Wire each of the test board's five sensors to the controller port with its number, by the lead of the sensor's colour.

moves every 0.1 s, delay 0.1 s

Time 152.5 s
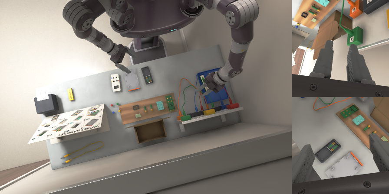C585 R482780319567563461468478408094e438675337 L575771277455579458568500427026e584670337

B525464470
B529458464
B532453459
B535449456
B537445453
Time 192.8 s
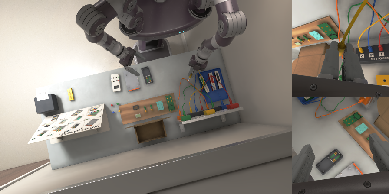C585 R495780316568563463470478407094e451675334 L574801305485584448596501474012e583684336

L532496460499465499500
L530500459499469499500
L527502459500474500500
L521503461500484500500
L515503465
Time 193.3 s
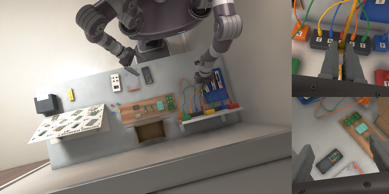C585 R495780316568563463470478407094e451675334 L589802284512584447598500522012e580686331

L508502479
L503500493500499500500
hold
hold
hold
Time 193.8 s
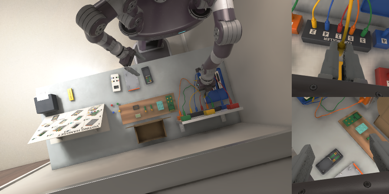C585 R495780316568563463470478407094e451675334 L591803278513584447597500524012e581688329

hold
L504497486499500500500
L508494473
L507495475
L505497483
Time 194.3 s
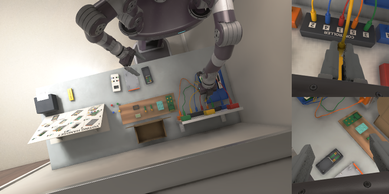C585 R495780316568563463470478407094e451675334 L593801270513584447597500524012e582689327

L504499487
L504499489
L504498488
L504498487
L504498486
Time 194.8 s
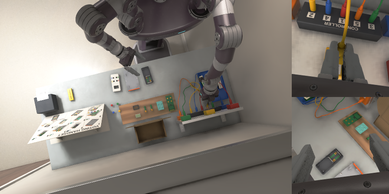C585 R495780316568563463470478407094e451675334 L594801263513584448597500524012e583691325

L505497483
L505498484
L506498482
L505498485
L505498486
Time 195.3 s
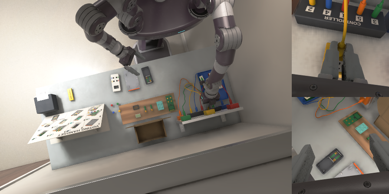C585 R495780317568563463470478407094e451675334 L595801259512585449597500524012e584693323

hold
hold
L503499491
L502499497
L501499500
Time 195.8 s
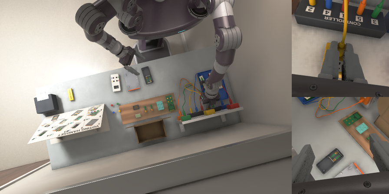C585 R495780317568563463470478407094e451675334 L595801259512585448597500524012e583693323

L500500502
L500500503
hold
hold
L500500502500500500514
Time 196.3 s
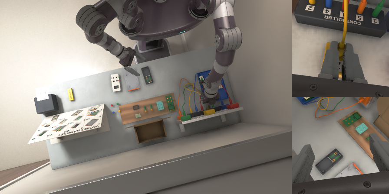C585 R495780316568563463470478407094e451675334 L595801259513583446597500524012e583692324

hold
hold
L501498502
hold
L499489508
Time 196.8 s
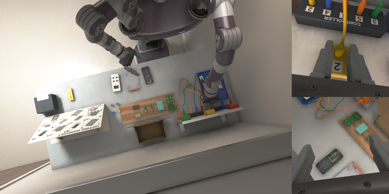C585 R495780316568563463470478407094e451675334 L595801260513584447597500524026e583692324

L496476518
L492471530
L490474539500500500509
L490477543
L490479544500500500515
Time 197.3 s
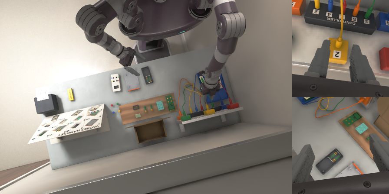C585 R495780316568563463470478407094e451675334 L591788275513583446597500524035e580677335

L489479544
L489480544
L493486532
L497494515
L500499504
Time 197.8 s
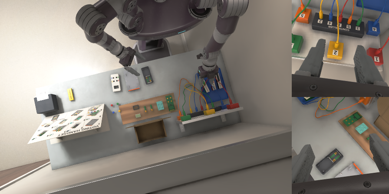C585 R495780316568563463470478407094e451675334 L587780293513583446597500524050e577667347

hold
hold
hold
hold
L499498502
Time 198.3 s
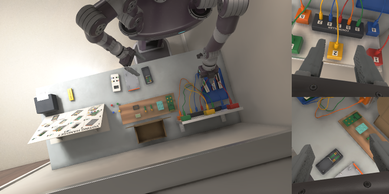C585 R495780316568563463470478407094e451675334 L587781293513583446597500524050e578667347

hold
hold
L501500500
hold
hold
hold
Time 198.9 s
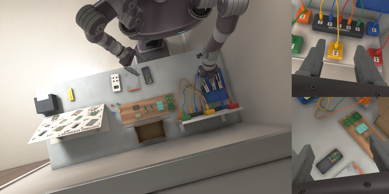C585 R495780316568563463470478407094e451675334 L587780293513583446597500524050e577667347

hold
hold
hold
hold
hold
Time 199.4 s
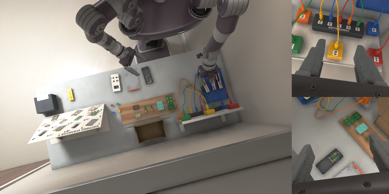C585 R495780316568563463470478407094e451675334 L587780293513583446597500524050e577667347

hold
hold
hold
hold
hold
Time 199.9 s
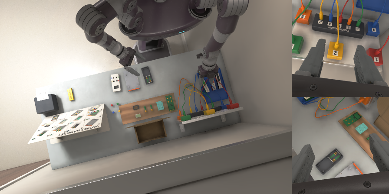C585 R495780316568563463470478407094e451675334 L587780293513583446597500524050e577667347

done
